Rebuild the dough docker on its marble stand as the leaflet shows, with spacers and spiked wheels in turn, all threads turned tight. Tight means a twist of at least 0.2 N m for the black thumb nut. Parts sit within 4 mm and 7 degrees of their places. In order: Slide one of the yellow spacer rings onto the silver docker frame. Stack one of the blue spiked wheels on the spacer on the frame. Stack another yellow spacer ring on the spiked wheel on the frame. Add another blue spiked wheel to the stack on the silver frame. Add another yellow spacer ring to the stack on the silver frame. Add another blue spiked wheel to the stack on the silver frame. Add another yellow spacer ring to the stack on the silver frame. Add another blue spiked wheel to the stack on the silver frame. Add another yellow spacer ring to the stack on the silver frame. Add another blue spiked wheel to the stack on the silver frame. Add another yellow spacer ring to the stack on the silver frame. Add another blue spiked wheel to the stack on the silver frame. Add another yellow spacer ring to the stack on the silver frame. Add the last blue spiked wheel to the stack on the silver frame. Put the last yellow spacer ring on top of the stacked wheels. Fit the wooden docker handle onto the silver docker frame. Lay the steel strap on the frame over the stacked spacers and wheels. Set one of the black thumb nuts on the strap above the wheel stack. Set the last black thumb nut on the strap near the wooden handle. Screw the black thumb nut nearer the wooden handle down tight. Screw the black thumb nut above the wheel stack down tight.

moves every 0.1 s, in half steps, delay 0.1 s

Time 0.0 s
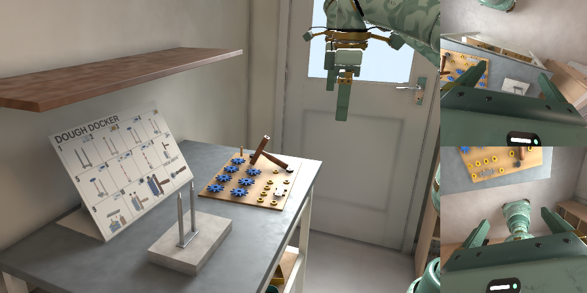C521 R583553514499600500535500594110e640505559 L564549429499600500465500406110e598513367

hold
L502498500 B501499500
B503498500
B506496500
B509495500
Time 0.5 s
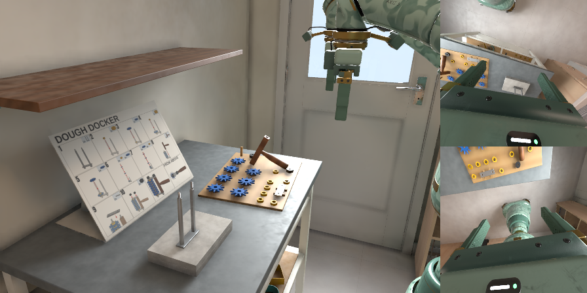C521 R582553516499600500535500594110e639505560 L563549430499600500465500406110e598512368

B511493499
R502498500 L500500500 B514490499
B517488499
B519487500
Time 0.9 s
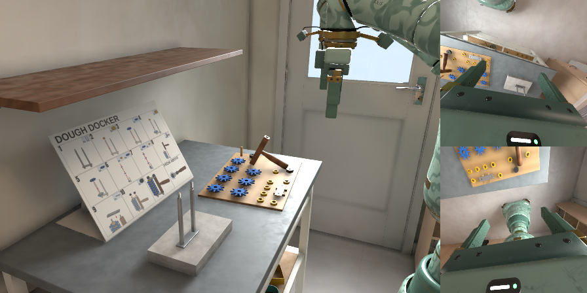C521 R578552522499600500535500594110e635504566 L558549437499600500465500406110e593513374

B521486499
B523485499
B525484499
B527483499
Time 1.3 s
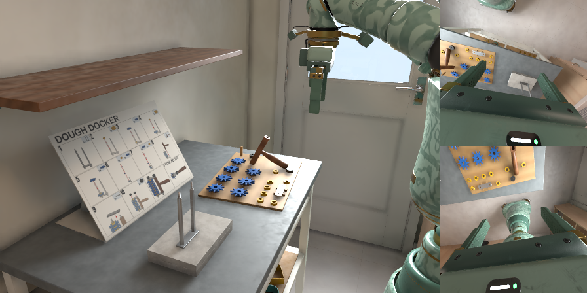C521 R572552530499600500535500594110e629504575 L552549445500600500465500406110e587513383

B527482499
B528481499
B528481499
B528481499
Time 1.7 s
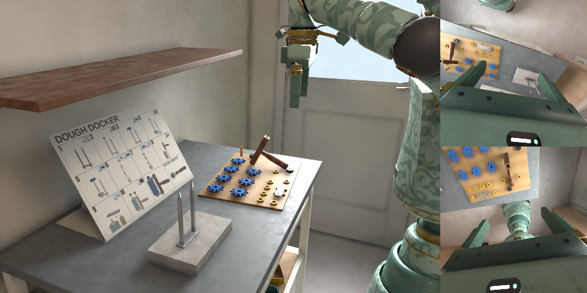C521 R563552544499600500536500593110e621504587 L543549458500600500464500407110e578513395

B528481499
B527482499
B526483499
B525484499
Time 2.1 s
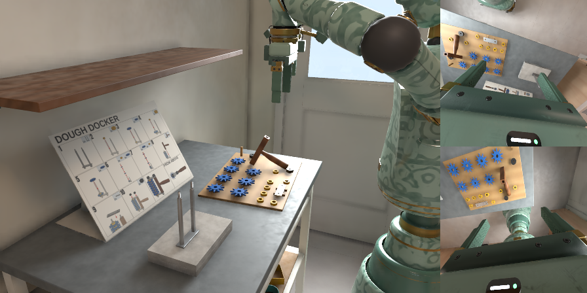C521 R556553554499600500536500593110e613504598 L536549468500600500464500407110e570513406

B523485499
B521486499
B520487499
B518488500
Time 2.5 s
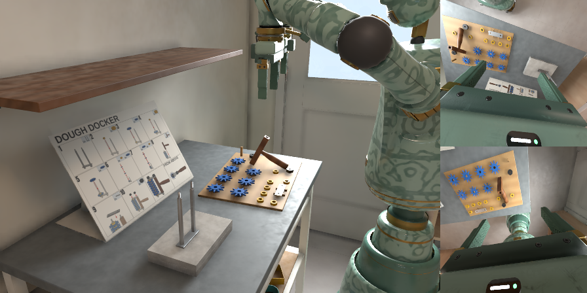C521 R550552563499600500536500593110e607504607 L529549478500600500464500407110e563513416

B514490500
B511492500
B509494499
B506496499
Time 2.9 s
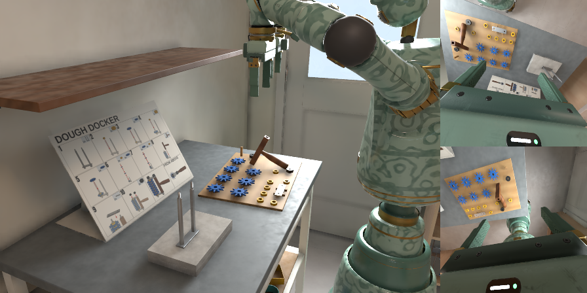C521 R547552568499600500536500593110e604504612 L526549483500600500464500407110e560513421

R500500500 L500500500 B503498500
hold
hold
hold
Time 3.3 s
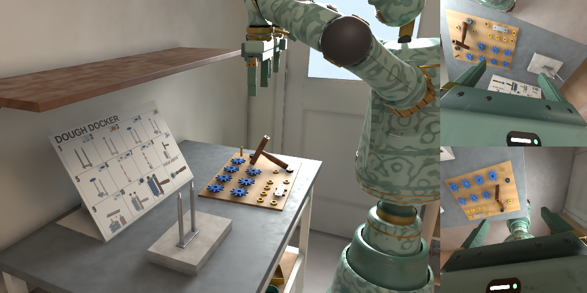C521 R546552569499600500536500593110e603505613 L525549483500600500464500407110e559513422

hold
R502498511
R503494521
R503490542
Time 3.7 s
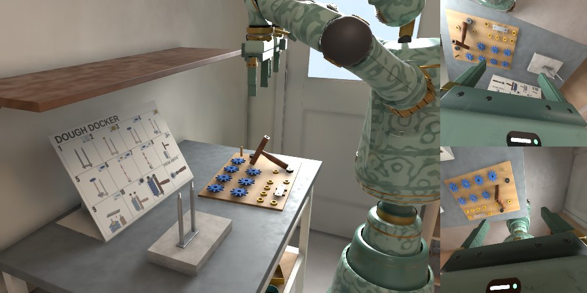C521 R546552571499600500536500593110e604504614 L525549484500600500464500407110e559513422

R502488560
R502486570
R503486568
R504488552
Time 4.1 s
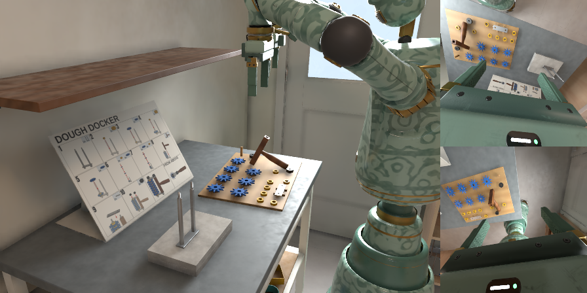C521 R546550584499600500536501593110e609504620 L525549484500600500464500407110e559513421

R503492531
R501496513
R501498504
hold
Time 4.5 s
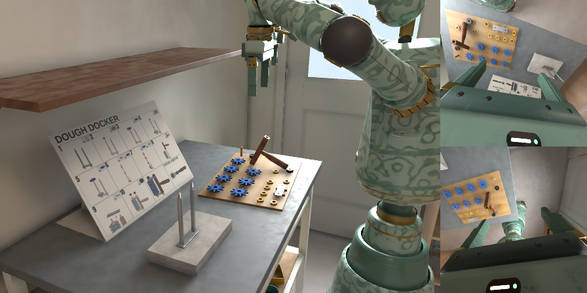C521 R547549588499600500536500593110e611504621 L525549484500600500464500407110e559513421

hold
L504506507500506500460
L509516516499514498460
L513534532497530495460
L516548547497546495461
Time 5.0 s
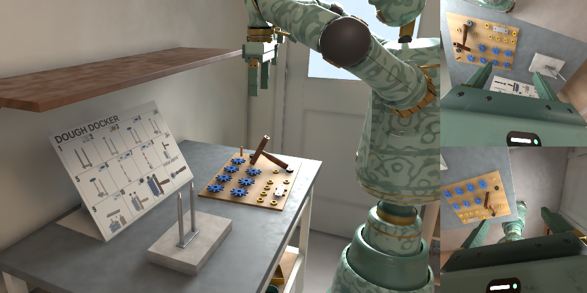C521 R547549588499600500536500593110e611503621 L527552487501600499454500411062e557514424

L515562561497566495500
L513568569495582495500
L511572575495592495500
L509572576495596497500
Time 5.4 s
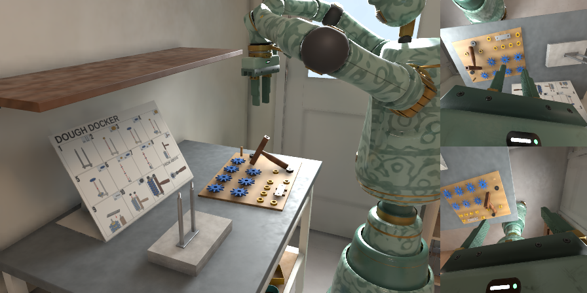C521 R547549588499600500536500593110e611503621 L529566501503600494414500449032e548520435

L511570576494596499500
L515566575492596500500
L525562576487594501500
L534556574481592504500e475544597
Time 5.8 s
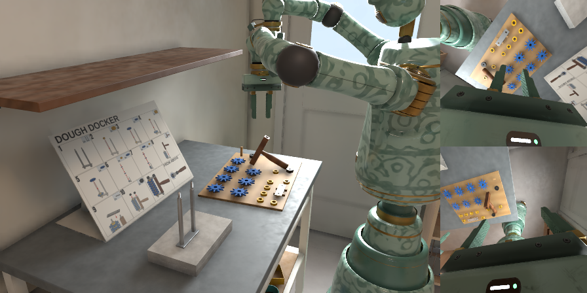C521 R547549588499600500536500593110e611503621 L532579515499599487400500507032e540530452

L547550572475590511500e485534609
L554546570474586516500e495528612
L552550568475584521500
L546558568479586522500
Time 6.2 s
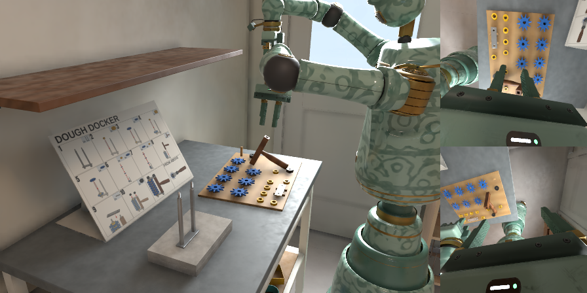C521 R547549588499600500536500593110e611503621 L542590530479595476424500565032e538537474

L537568568484588523500
L531574569490590524500
L527578568495590523500e515612534
L525580568498590524500
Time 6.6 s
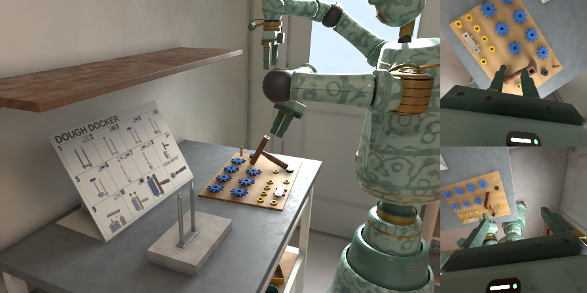C521 R547549588499600500536500593110e611504621 L550606546449586492486501599032e541555488

L521576558503582523500
L519564543504572519500
L511546525505552514500
L504528509504532507500
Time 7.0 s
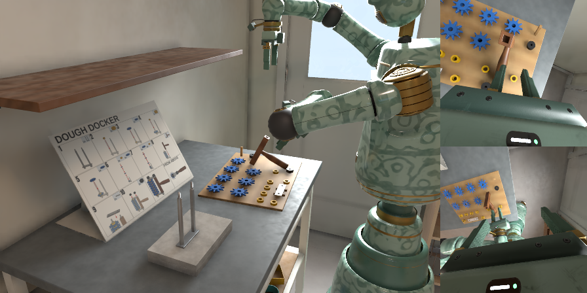C521 R547549588499600500536500593110e611504621 L554620556442578522536501593032e546579483

L500514502503516505500
hold
hold
hold
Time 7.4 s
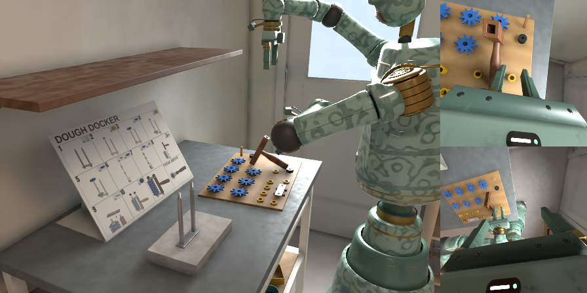C521 R547549588499600500536500593110e611504621 L554621556442576527543500590032e546580480

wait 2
L502512500
L504524501
L504540501
L504548501
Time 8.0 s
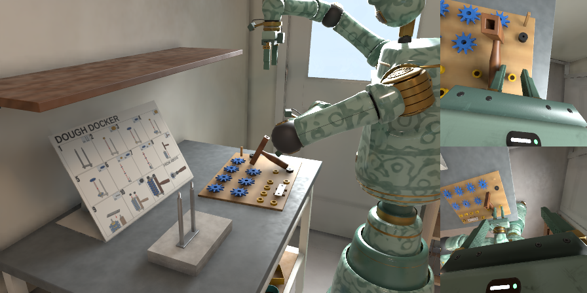C521 R547549588499600500536500593110e611504621 L554625556442576527543500590032e547582480

L504542501
L504528501
hold
L500504498
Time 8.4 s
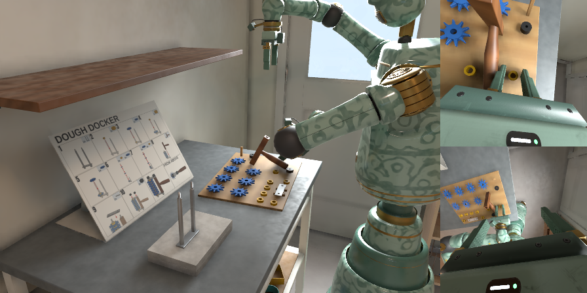C521 R547549588499600500536500593110e611504621 L555632557441576527543500590032e549585480

L500504498500500498480
hold
hold
hold
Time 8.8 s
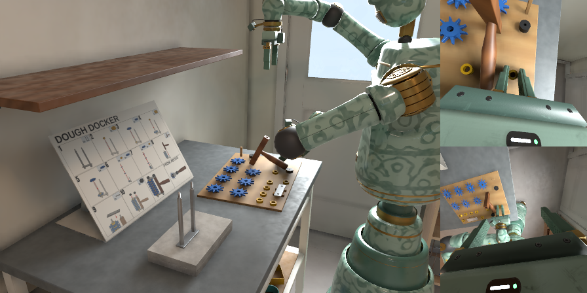C521 R547549588499600500536500593110e611504621 L555632557442576528543499590020e548585480

hold
hold
L500504498498500500490
L500498498498498500500
L499486498498492500500
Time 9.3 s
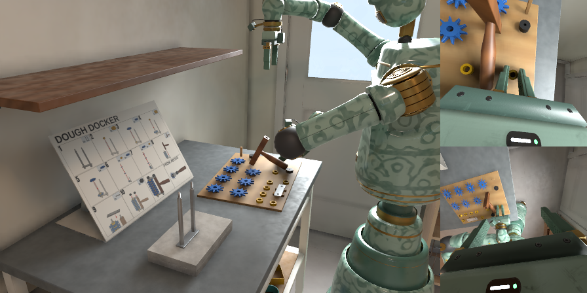C521 R547549588499600500536500593110e611504621 L555632557442577528542500591020e549585480

L499460498500484500500
L499432498500472500500
L498424491499464498500e497472540
L494438480497462495500e484448535
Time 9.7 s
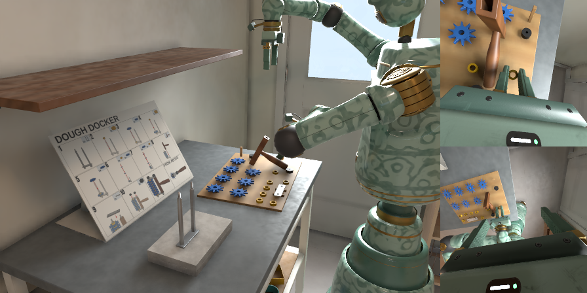C521 R547549588499600500536500593110e611504621 L555621556439577517526499597020e549583485

L490450471497464493500
L488456464498462489500
L484470447500458484500
L476496416502450476500e471456446
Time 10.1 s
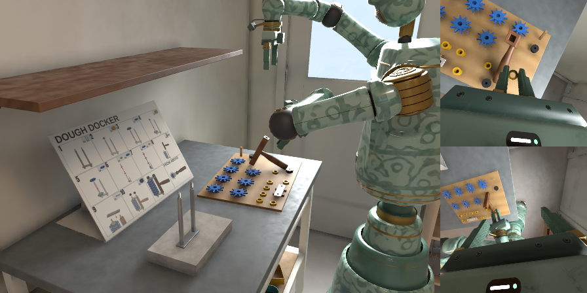C521 R547549588499600500536500593110e611504621 L553613550441581503504499600020e543568487

L471518395503444468500e476490408
L469530388506442466500e485512388
L469530388509438471500e495514382
L468526390512428476500e503506382
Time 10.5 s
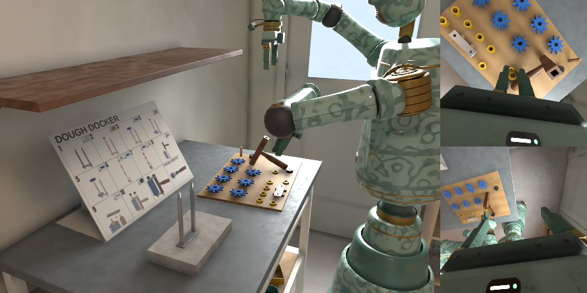C521 R547549588499600500536500593110e611504621 L545618526466593485459499591020e540569466

L468518392512416482500e507492389
L465510395511402488500e511482398
L465504404508396492500
L467496414505394495500
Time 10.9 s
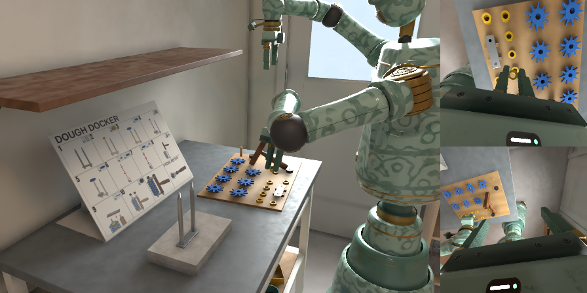C521 R547549588499600500536500593110e611503621 L538621505488597478411500546020e542566444

L470492425502392499500
L470488434498392501500
L471484438496392501500
L471482440496392499500e517474455
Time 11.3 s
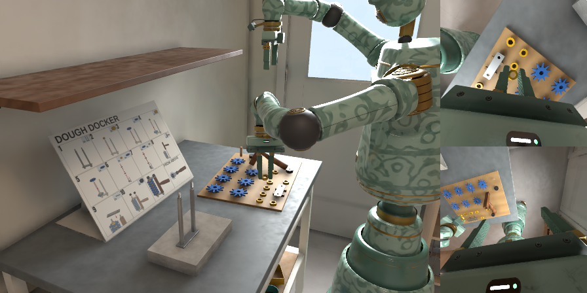C521 R547549588499600500536500593110e611503621 L531619490507597476405500470020e544558433

L470484442498392500500
L470486444498392500500
L470484444499392498500
L468484445499394498500
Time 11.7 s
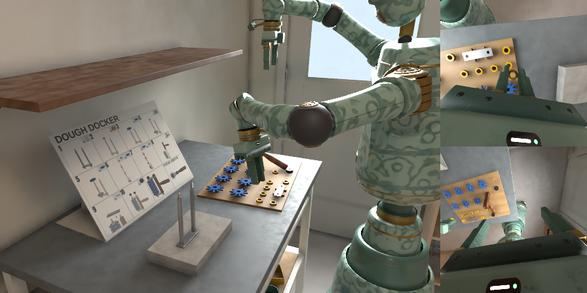C521 R547549588499600500536500593110e611503621 L526616480522596486446500416020e549553423

L466482445499394498500
L464482444499394496500
L463480440501392494500
L457476437501392494500
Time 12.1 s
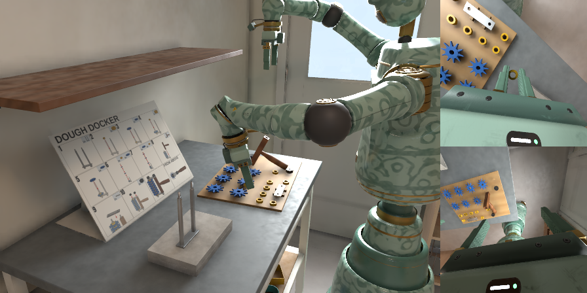C521 R547549588499600500536500593110e611503621 L518613468529596506521500402020e556550414

L450468431506394493500
L445462428508396492500
L442456423512400493500
L440452422516410493500
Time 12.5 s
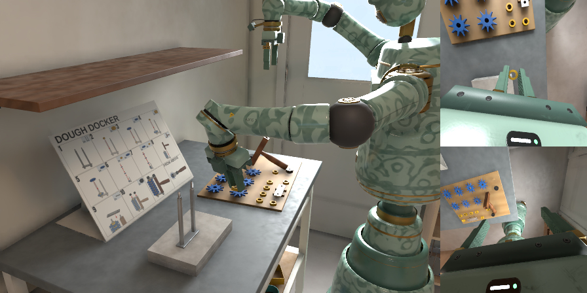C521 R547549588499600500536500593110e611503621 L507606454521593531583500444020e563548406

L440448420518420494500
L440442422521428497500
L438440422522432501500
L439440420522434503500
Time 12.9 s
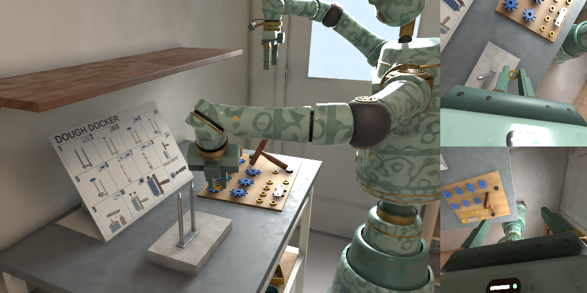C521 R547549588499600500536500593110e611503621 L492593435498585552600500504020e567547403

L442452425521432505500
L448468434519428508500
L464488453511436507500
L483506476505452505500
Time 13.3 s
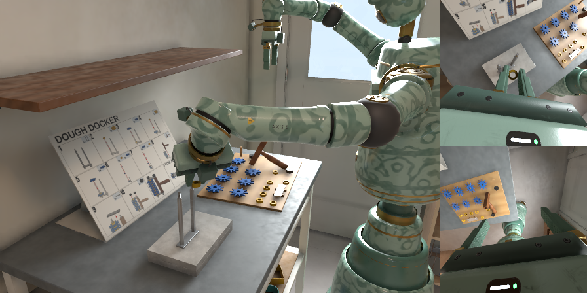C521 R547549588499600500536500593110e611503621 L482586422471578556588499547020e572546399

L495512495501472502500
L500508502
hold
hold
